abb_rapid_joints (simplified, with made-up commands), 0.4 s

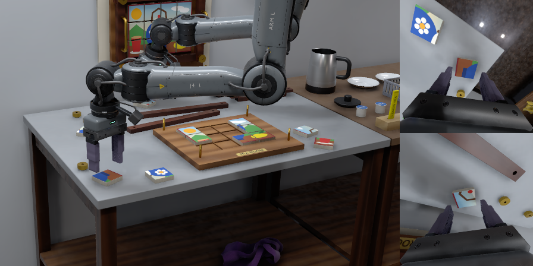R joints 11 6 -14 79 -8 -72 29, 542 -202 49, 29 -4 -96, 12 99 0, 64. L joints -5 -1 15 96 -5 -91 -29, 393 333 49, 0 0 -100, 33 94 0, 64. Torso joints 537. Base. Camera -310 1622 707, 32 -87 -37, -93 -35 3
T_ROB_R: MoveAbsJ [10.6,6.3,-13.6,79.0,-8.5,-71.8,28.7], v10, fine, tool0;
T_ROB_R: g_MoveTo 64.2;
T_ROB_L: MoveAbsJ [-4.8,-1.3,14.9,96.4,-5.5,-91.4,-28.8], v10, fine, tool0;
T_ROB_L: g_MoveTo 64.2;
Set_torso [537.3];
Set_base [0.0,0.0,0.0];

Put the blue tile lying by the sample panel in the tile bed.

T_ROB_R: MoveAbsJ [10.8,6.6,-14.6,76.8,-7.7,-69.4,28.9], v40, fine, tool0;
T_ROB_L: MoveAbsJ [-4.8,-1.1,14.8,94.4,-5.5,-89.3,-28.8], v40, fine, tool0;
Set_base [-0.1,-0.2,0.0];
